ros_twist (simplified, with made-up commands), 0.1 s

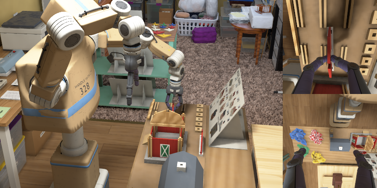R 336 -233 535, 0 0 -100, 0 100 0, 126, tips 0 -74 146, 0 74 147. L 425 456 86, -5 -1 -100, 100 7 -5, 0, tips 0 9 145, 0 -7 146. Base. Camera 574 -1473 1181, -15 87 -46, 99 16 -1

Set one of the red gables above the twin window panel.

right_twist: {linear: {x: 0.000, y: 0.000, z: 0.000}, angular: {x: 0.00, y: 0.00, z: 0.00}}
right_gripper: {position: 0.126}
right_thumb: {thumb_x: 0.000, thumb_y: 0.000, thumb_z: 0.000}
right_index: {index_x: 0.000, index_y: 0.000, index_z: 0.000}
left_twist: {linear: {x: -0.001, y: -0.021, z: 0.146}, angular: {x: 0.00, y: -0.01, z: 0.18}}
left_gripper: {position: 0.000}
left_thumb: {thumb_x: 0.000, thumb_y: 0.000, thumb_z: 0.000}
left_index: {index_x: 0.000, index_y: 0.000, index_z: 0.000}
cmd_vel: {linear: {x: 0.000, y: 0.000}, angular: {z: 0.00}}
